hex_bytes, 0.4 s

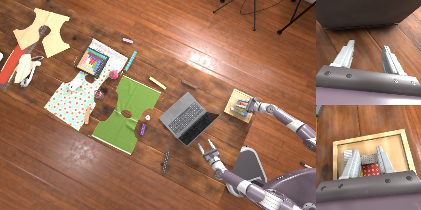R 584 1334 213, -64 70 32, 44 -1 90, 38. L 309 1289 -76, -32 55 77, 92 0 39, 62. Base. Camera 2226, -1 99 15, 100 1 0

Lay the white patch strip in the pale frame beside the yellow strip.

7FC7FB8088008008006F680080080080080080056F800800800
